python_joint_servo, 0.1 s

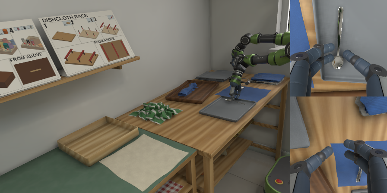R joints -6 11 81 -5 -53 -173, 594 -178 129, -2 -1 -100, -100 0 2, 20, tips 0 -19 146, 12 18 146, -12 18 146. L joints -14 -2 82 -39 -87 -70, 439 200 42, 7 -2 -100, 2 100 -2, 15, tips 0 17 145, 12 -16 146, -12 -16 147. Torso joints 804. Base. Camera -188 1542 635, 70 -63 -35, -70 -71 -12
right.servo_j([-0.100, 0.184, 1.413, -0.088, -0.925, -3.015])
right.gripper.move(0.020)
right.move_thumb(0.000, -0.019, 0.146)
right.move_index(0.012, 0.018, 0.146)
right.move_middle(-0.012, 0.018, 0.146)
left.servo_j([-0.249, -0.043, 1.423, -0.672, -1.511, -1.224])
left.gripper.move(0.015)
left.move_thumb(0.000, 0.017, 0.145)
left.move_index(0.012, -0.016, 0.146)
left.move_middle(-0.012, -0.016, 0.147)
torso.move(0.804)
base.move(0.000, 0.000, 0.000)

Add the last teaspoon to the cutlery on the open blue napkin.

right.move_thumb(0.000, -0.019, 0.145)
right.move_index(0.012, 0.018, 0.147)
right.move_middle(-0.012, 0.018, 0.147)
left.servo_j([-0.243, -0.026, 1.375, -0.661, -1.503, -1.179])
left.move_thumb(0.000, 0.016, 0.145)
